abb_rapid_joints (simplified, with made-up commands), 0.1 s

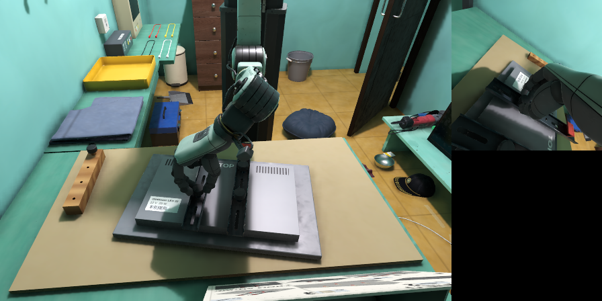R joints -10 30 77 -39 -108 84, 675 -21 106, 0 0 -100, 7 -100 0, 19, tips 18 37 149, 31 75 150, 8 74 149, -13 52 67. Torso joints 684. Base. Camera 1128 142 595, -76 -16 -62, -20 98 -1
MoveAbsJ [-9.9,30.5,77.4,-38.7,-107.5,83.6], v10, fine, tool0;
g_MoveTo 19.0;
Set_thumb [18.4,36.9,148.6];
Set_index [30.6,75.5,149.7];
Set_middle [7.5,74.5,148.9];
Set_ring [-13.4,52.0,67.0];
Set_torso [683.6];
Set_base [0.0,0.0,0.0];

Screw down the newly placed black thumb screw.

MoveAbsJ [-9.6,27.3,82.7,-37.9,-103.1,74.3], v300, fine, tool0;
g_MoveTo 20.2;
Set_thumb [18.7,36.4,148.2];
Set_index [30.6,76.3,149.5];
Set_middle [7.6,75.2,148.7];
Set_ring [-13.4,52.1,66.9];
Set_base [0.1,0.0,0.0];
